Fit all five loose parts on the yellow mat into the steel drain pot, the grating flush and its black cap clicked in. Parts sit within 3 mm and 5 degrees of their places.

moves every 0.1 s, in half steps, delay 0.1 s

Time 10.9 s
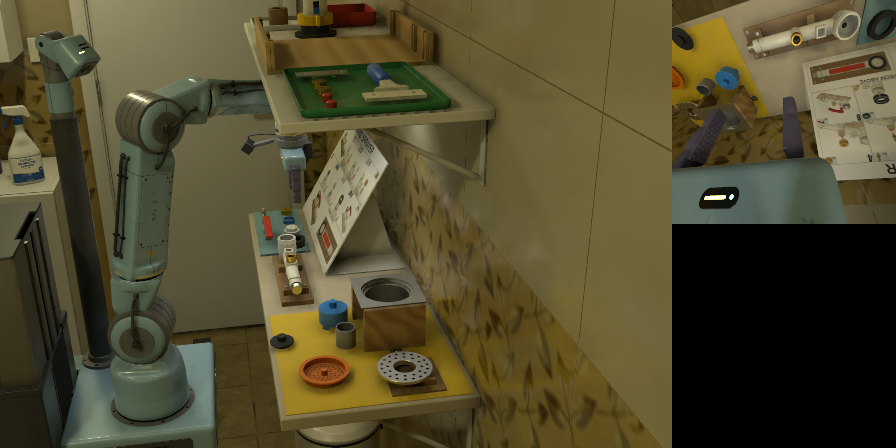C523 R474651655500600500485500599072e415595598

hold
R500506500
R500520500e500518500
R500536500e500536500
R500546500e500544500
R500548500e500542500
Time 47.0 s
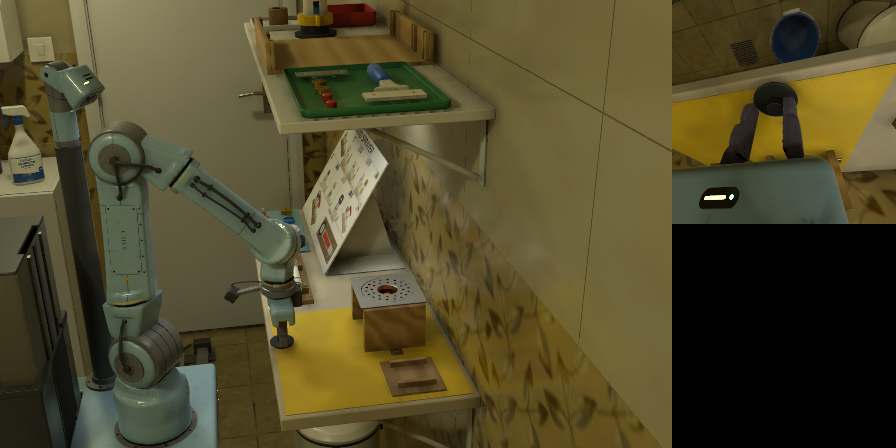C523 R468706595500600500483500598030e400608595

hold
hold
hold
hold
hold
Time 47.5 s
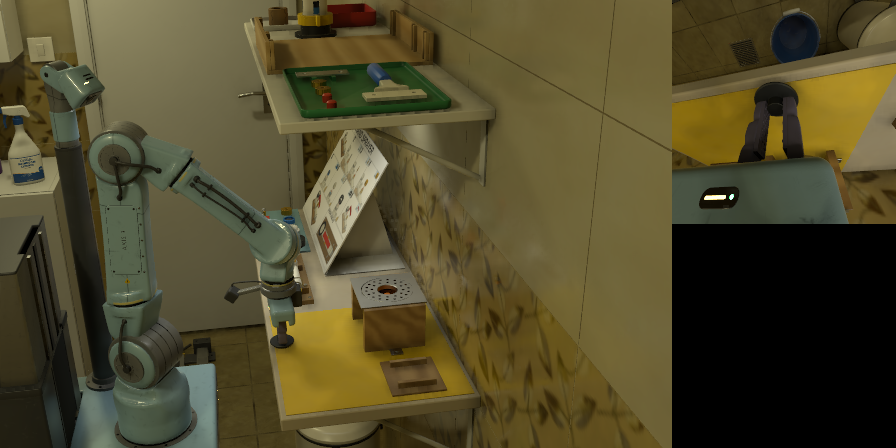C523 R468706595500600500483500598017e400608595

hold
hold
R500484500
R502462500
R512434501
R528418507
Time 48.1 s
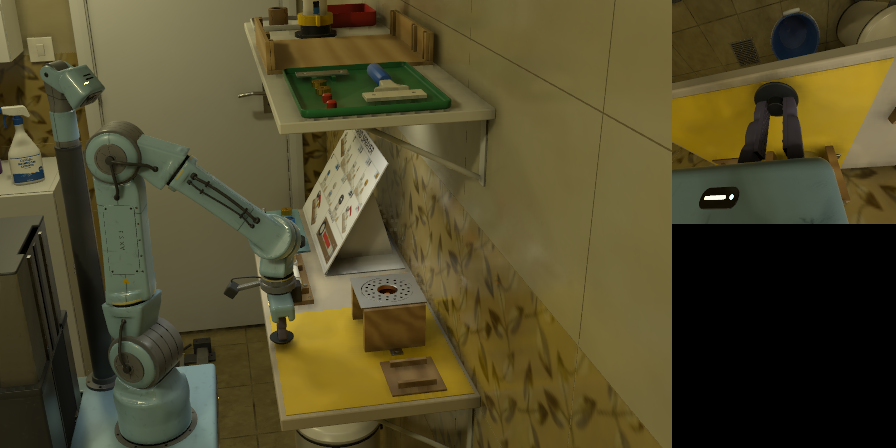C523 R468702595501600500483500598016e398608596

R555422511
R579438514500500502500
R595456515
R601468519
R605476519
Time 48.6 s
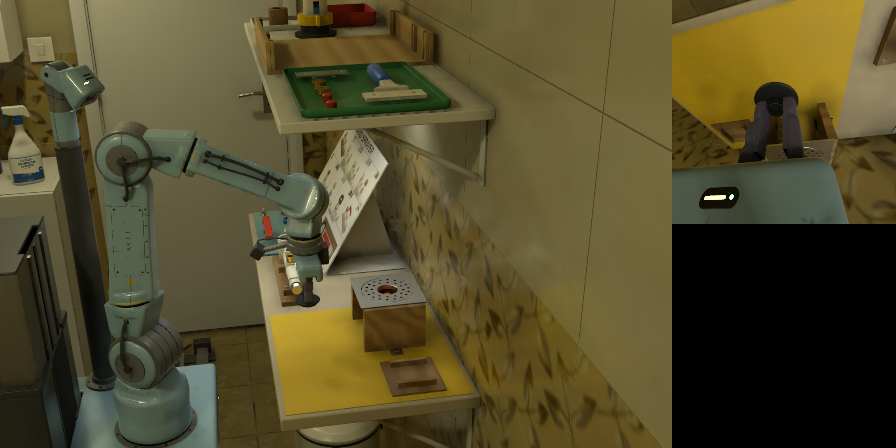C523 R481685598500600500483500598016e406608593

R605476521
R605476519e601524471
R601478519
R585490514
R565504513
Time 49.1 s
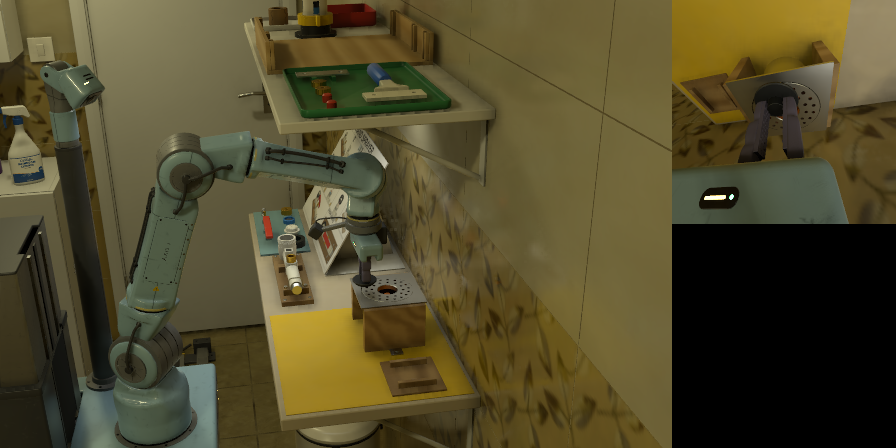C523 R512677603499600500483500598016e433614586

R534514506
R512516501
R500510500
hold
hold
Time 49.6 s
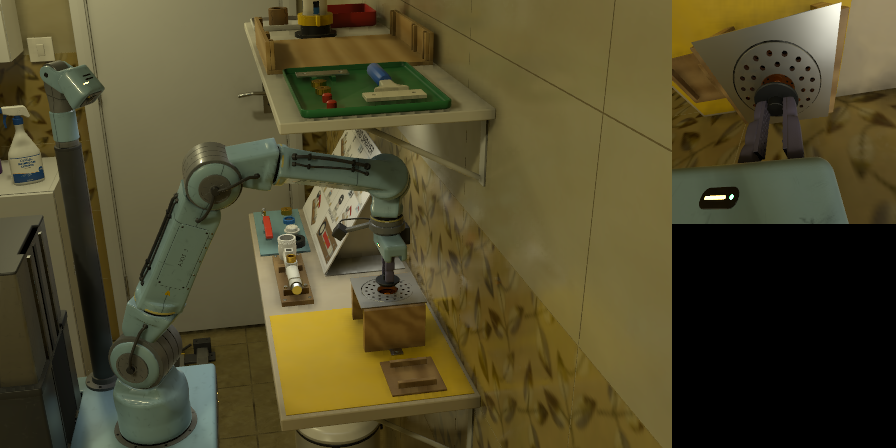C523 R521679605500600500483500598016e442617585

hold
hold
R498510500502500494500
R498518502502500490500
R498522500500500492500
R500522500
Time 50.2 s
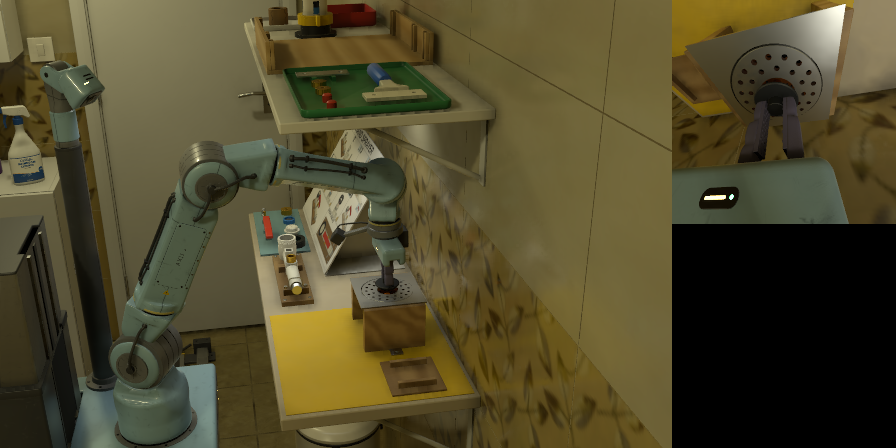C523 R520682605504600501483500598016e440616585

R500520500
R500518500
R500518500
hold
hold
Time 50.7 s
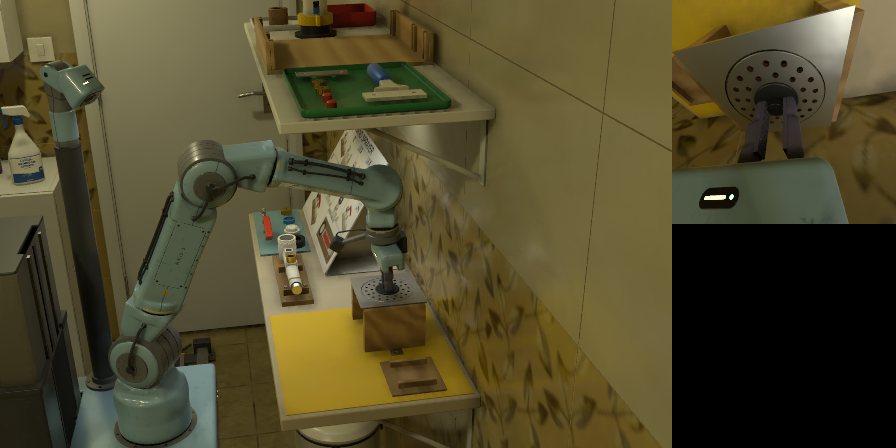C523 R521684605506600500482501598016e440616586

R500510500
R500504500
R500498500
R500494500
R500492500
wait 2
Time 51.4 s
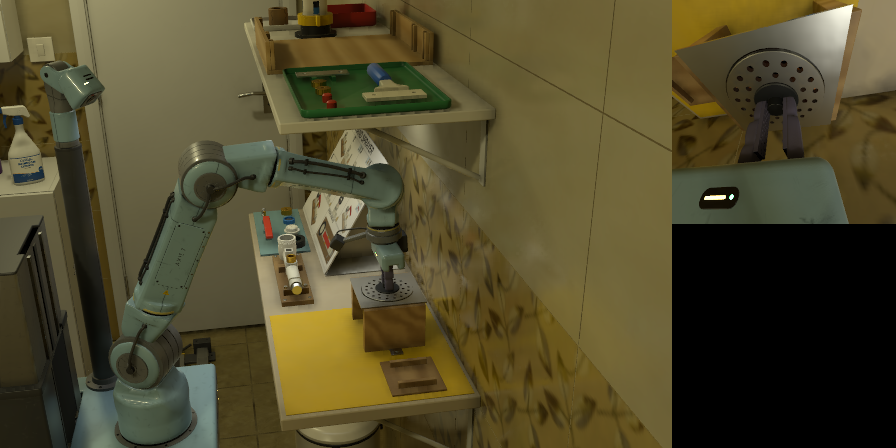C523 R521684605505600500482500598016e440616586

hold
hold
R500504500
R500508500500500500511
hold
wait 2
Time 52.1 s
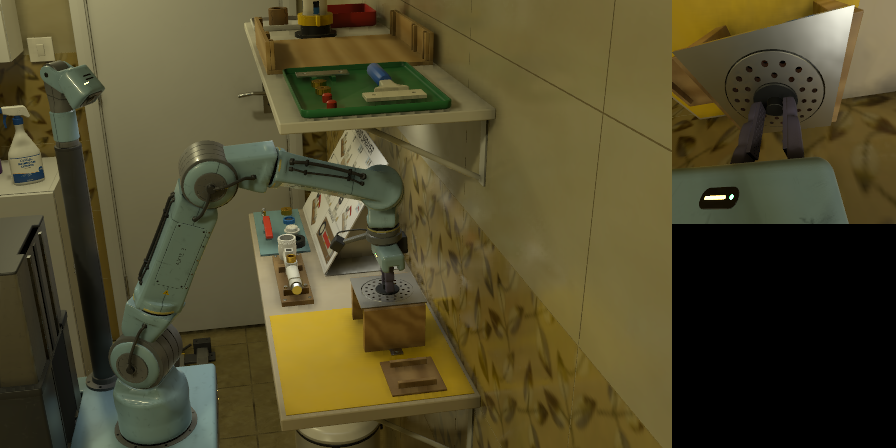C523 R521684606505600500482501598022e440616586

R500498500
R498488502
R494476504500500500540
R476462505500500502540
R456454504500500502540
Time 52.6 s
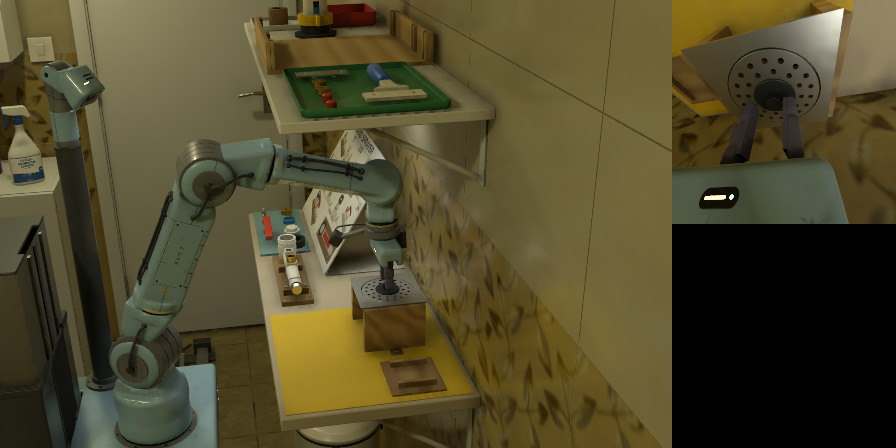C523 R519681606505600500482500598035e439616586

R434462505500500504531
R420478506500500506500
R426490508
R442492505498500504500
R462496504
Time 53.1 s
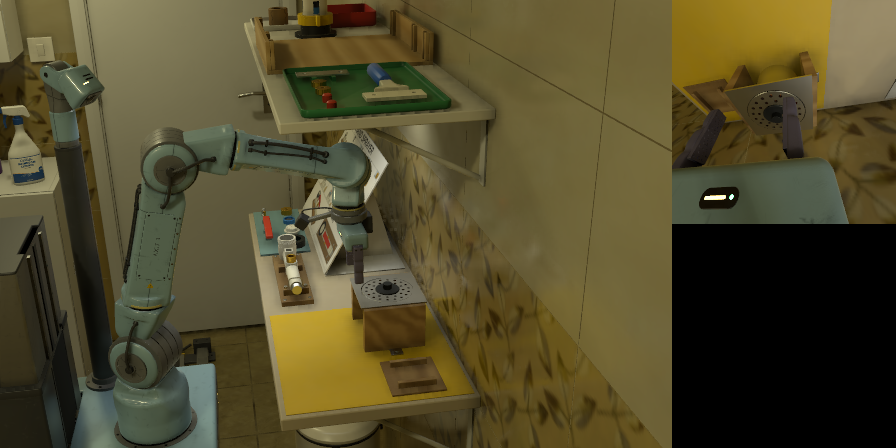C523 R502674607502600500482500598072e423611589

R476498501
R488498501
hold
hold
hold
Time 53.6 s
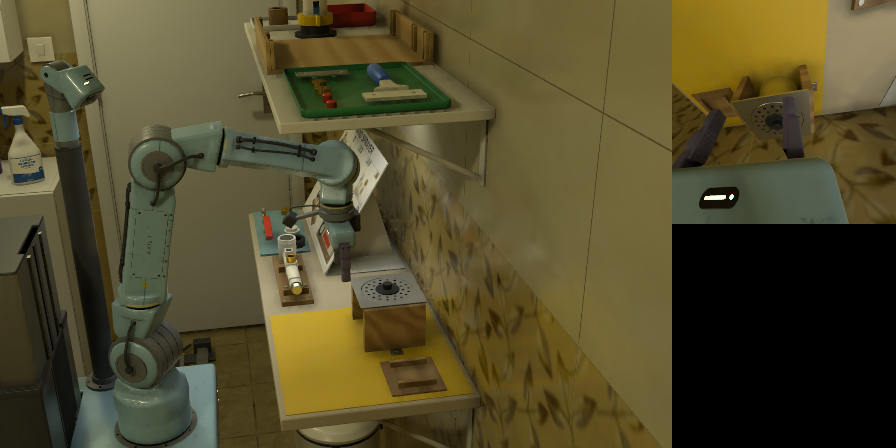C523 R497673608500600500483500598072e418610591

hold
hold
hold
hold
hold
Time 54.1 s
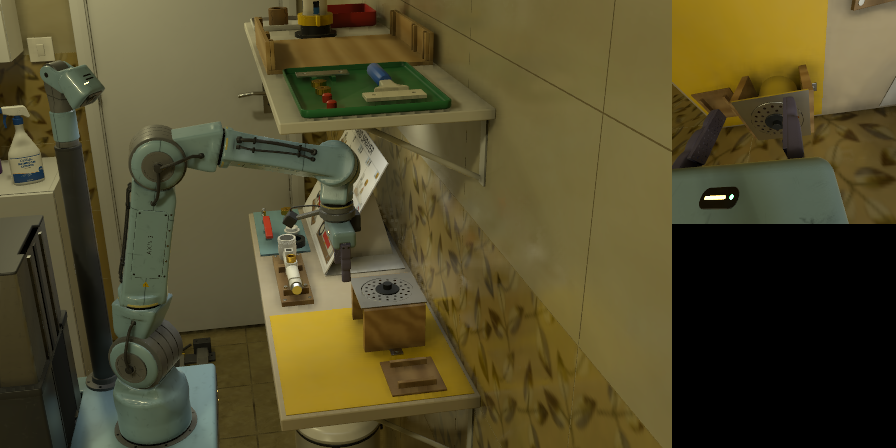C523 R497673608500600500482500598072e418610591

done
